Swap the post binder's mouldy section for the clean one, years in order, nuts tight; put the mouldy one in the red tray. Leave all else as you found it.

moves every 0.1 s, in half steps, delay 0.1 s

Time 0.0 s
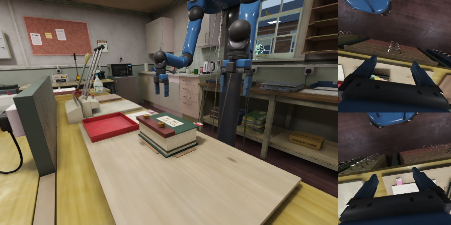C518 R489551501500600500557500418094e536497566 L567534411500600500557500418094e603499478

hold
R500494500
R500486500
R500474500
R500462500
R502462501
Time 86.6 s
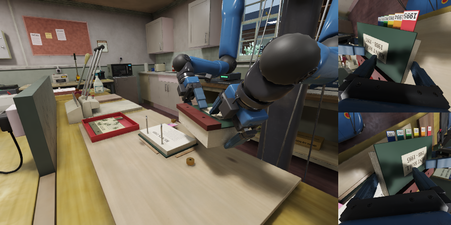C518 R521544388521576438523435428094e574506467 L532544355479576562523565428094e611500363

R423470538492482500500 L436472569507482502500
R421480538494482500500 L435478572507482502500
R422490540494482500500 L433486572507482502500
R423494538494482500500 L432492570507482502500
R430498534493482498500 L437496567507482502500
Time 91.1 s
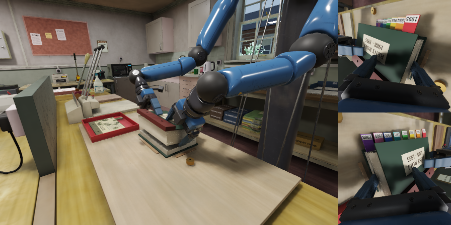C518 R485559409537574444543433439094e538495461 L504559380463575555541566437094e601497370

R508482492 L492476510
L492482510
hold
R509496489
hold
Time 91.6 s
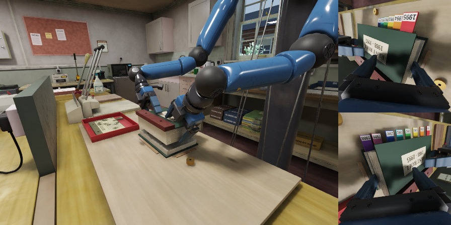C518 R484557409537575445542434438094e539495461 L504557380464575555542566437094e601497370

hold
R510500491 L494494510
R510504491 L494498510
R510504491 L492500510
R510504491 L492498510
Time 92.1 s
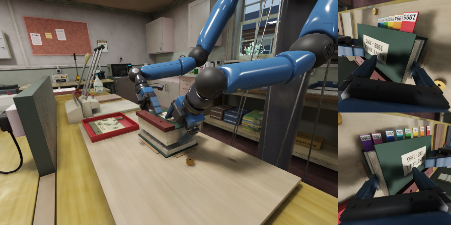C518 R484558409537575445542434438094e538495460 L504558380464576555542566437094e601497370

hold
L494492510
hold
hold
R510500491 L492494508
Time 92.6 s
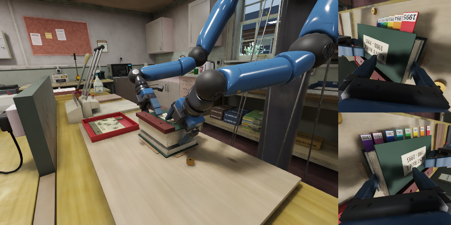C518 R485559409537575445542434438094e538495460 L504559380464576555542566437094e601497370

R510504491 L492498508
R510506491 L492500508
R510506491 L492500510
R510504491 L492500510
R510504491 L492498510
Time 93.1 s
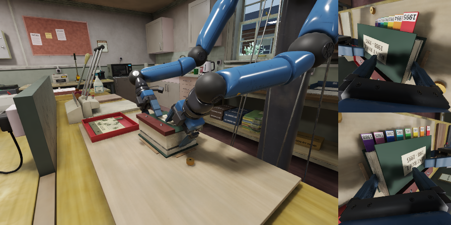C518 R485561409537575445542434438094e538494460 L504561380464576555542566437094e600497369

hold
hold
R505500496 L499498502
R501500502 L503496495
R496500509 L508496485
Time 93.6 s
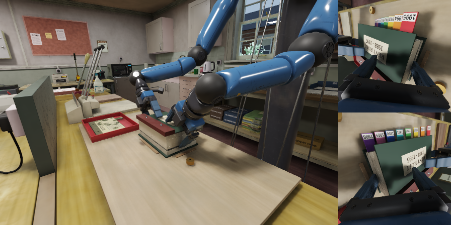C518 R485561409537575444542433438094e537494460 L504561380463575555541566438094e600497369

R492498517 L511490480
R492486515 L509474487
R496474509 L505454495
R499456504 L501438498
R503442503 L501434498498500499460
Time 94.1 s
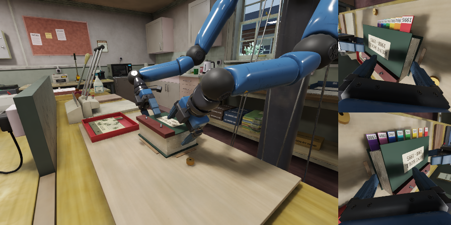C518 R483558412538573443541432439094e537494462 L506554377462574556541568439094e604498369

R510446514507500504500 L507454481482502486460
R522464527515500508460 L512482461462502475460
R539490545523500515460 L515496448452500469500
R550514563530500519460 L516502444447500467469
R554524570533500522500 L518506443445502465500
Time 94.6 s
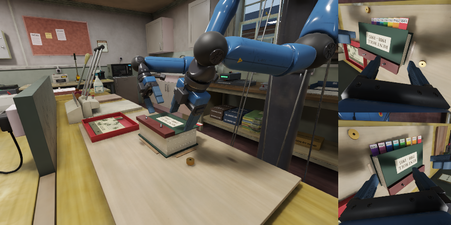C518 R489549420530584454546445430094e552501465 L509546368479592532551538423060e598495370

R556524570535500522462 L517514448449502466500
R554528568537500523500 L513528457465502478500
R548534563537500523500 L509544466482500488500
R534544549535502522500 L507562473493500496500
R517550531530502519500 L503570481
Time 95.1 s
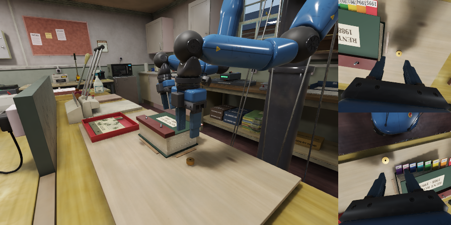C518 R503557439509598485554483418050e576506470 L513554356500600501555500416050e591492371

R506542515522500513500 L503558489
R502526506512498507500 L500534494
R501512504505500503500 L499516496
hold
R500498500
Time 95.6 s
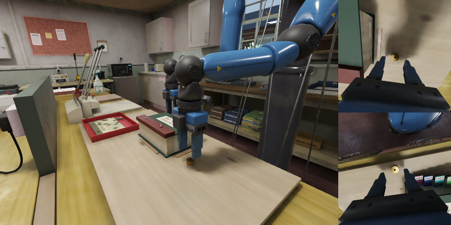C518 R504565442500600499554500416050e579506471 L513565353500600500554500416050e590491370

hold
hold
hold
hold
R500500500 L499498498
hold
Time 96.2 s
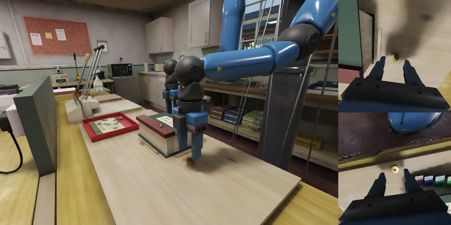C518 R504565442500600499554499416050e579506471 L513565353500600500554500416050e590491370

hold
hold
R502508499500500500487
R504518499
R504524501
